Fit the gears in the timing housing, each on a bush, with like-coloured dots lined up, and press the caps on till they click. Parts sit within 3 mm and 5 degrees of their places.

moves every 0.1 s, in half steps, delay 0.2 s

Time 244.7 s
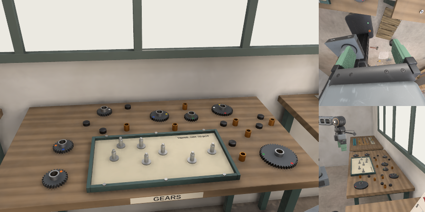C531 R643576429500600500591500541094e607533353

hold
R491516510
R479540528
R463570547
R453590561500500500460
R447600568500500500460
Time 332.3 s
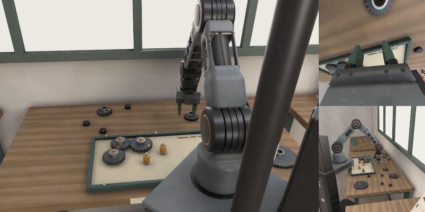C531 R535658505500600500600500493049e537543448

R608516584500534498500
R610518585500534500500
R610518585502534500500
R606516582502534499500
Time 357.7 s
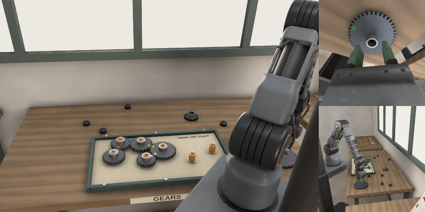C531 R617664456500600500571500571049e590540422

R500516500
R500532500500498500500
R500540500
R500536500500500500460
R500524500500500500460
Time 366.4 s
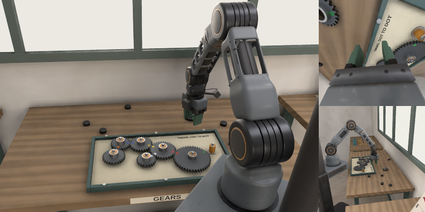C531 R538659494500600500557500418049e548544436

R511520611502450500500
R510516591502460500500
R507512565502472500500
R503506531500486498500
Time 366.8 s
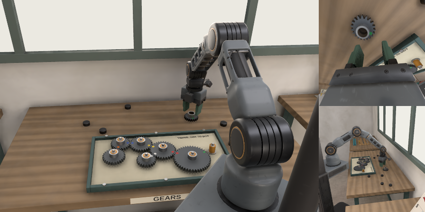C531 R540663517500600500583500444049e549560449

R500502510
R498500501502500500500
hold
hold
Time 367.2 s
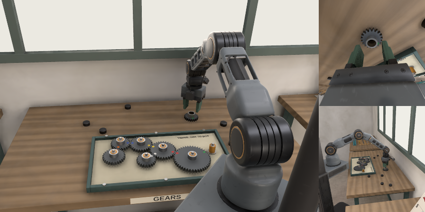C531 R541664523500600500588500452049e549568453

R500516500
R500532500
R500540500
R500536500500500500460
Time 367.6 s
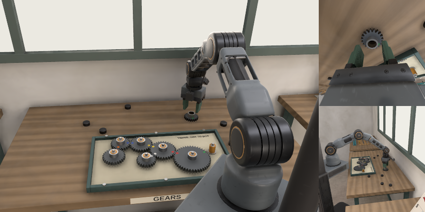C531 R541666523500600500587500452049e550568453

R500524500500500500460
R500512500500500500460
R500504500500500500460
R500502498500500500464
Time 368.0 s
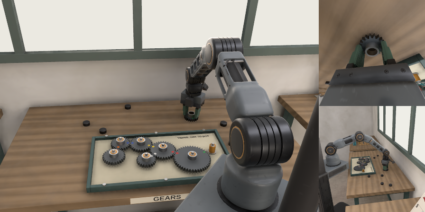C531 R541672524500600500587500452040e549573455

hold
hold
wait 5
R501474496500508500500
R504446484500518500500
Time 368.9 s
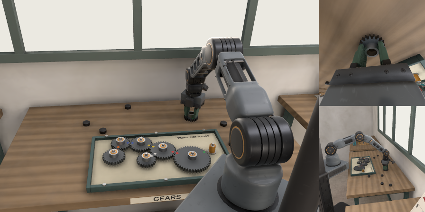C531 R541673523500600500587500452032e549573455

R508430455500536500500
R516436422500552500500
R519448402500560500500
R521458392500562500500
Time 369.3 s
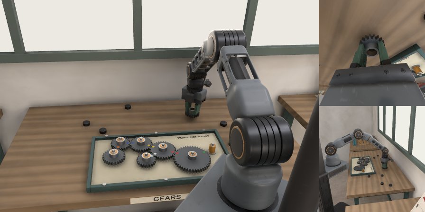C531 R542664519500600500580500440032e550564451

R522472386498562500500
R524484387498562500500
R524490387500562500500
R522492386500560500500
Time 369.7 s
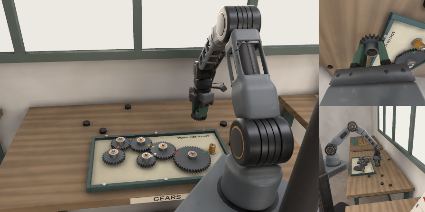C531 R546655497500600501547501412032e552545438

R523496384500562500500
R521502392500560500500
R518508414498548500500
R512512439498534500500
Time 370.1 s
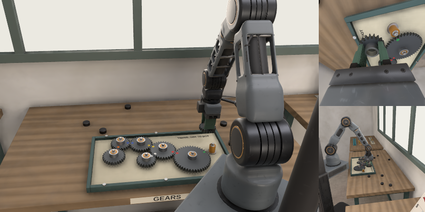C531 R551654473500600501504501400032e555534425

R506508473500516500500
R502502492
hold
hold
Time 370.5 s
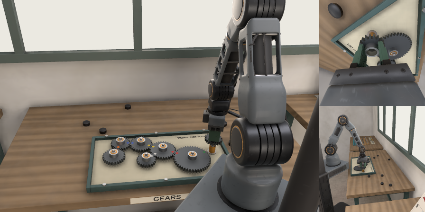C531 R553656460500600501478501402032e556531420

R499514504489500504500
R501528506482500506500
R501528506485500505500
R501516502491500502500
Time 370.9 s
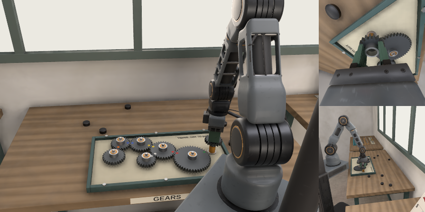C531 R553658460499600496478496403032e556532421

R500506498
R500502500
R499500496
R498500491
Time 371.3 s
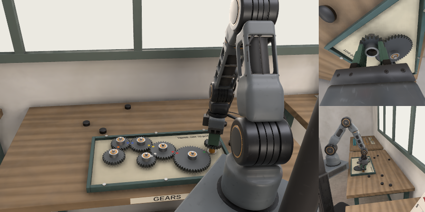C531 R554662460497599490478490403032e557536427

R497500493506500499500
R499502496511500498500
R500504498513500497500
R500506500511500496500
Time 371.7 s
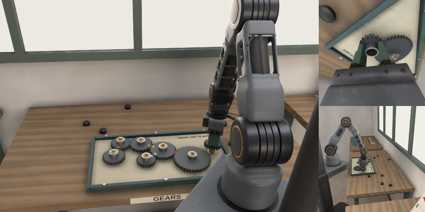C531 R553662460498600494478493403032e556536427

R500504502507500497500
hold
hold
R500506498
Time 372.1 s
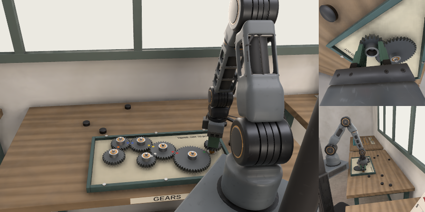C531 R553663460500600500478500403032e556535426

R500512498
R500518500
R500518500
hold
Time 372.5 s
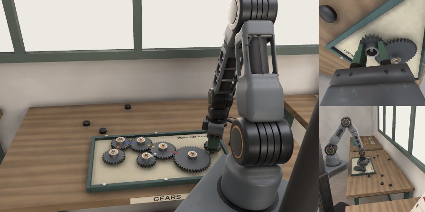C531 R553665460500600501478500402032e556536427

R500504500
hold
hold
R500506500
R500512500
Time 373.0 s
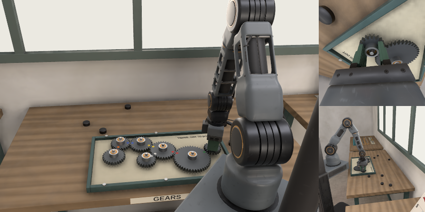C531 R553667460500600501478500402032e555538429

R500512500
R500508500500500500513
hold
R500506500
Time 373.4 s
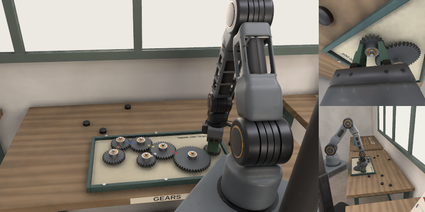C531 R553669460500600500478500402032e555539431

hold
hold
R500502502
hold
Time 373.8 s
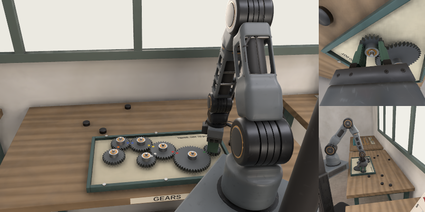C531 R553669459500600500478500402038e555539431

hold
R500476500
R502454500500498500500
R516440510500488500500
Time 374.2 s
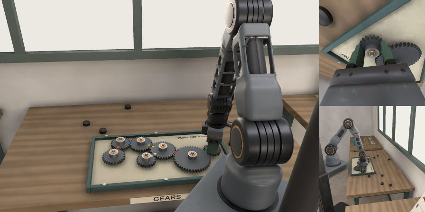C531 R553669460500600500478500402045e555539431

R536444523500480500500
R557470538498474500500
R571498547498472500500
R575522548498472500500
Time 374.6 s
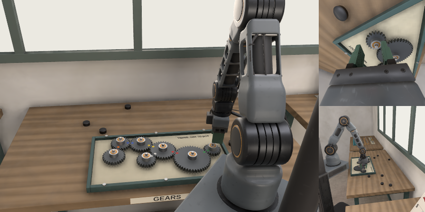C531 R558657463499600501488501401045e558533423

R572532545500474498500
R557530536500478498500
R539522525500486500500
R518510512502492500500
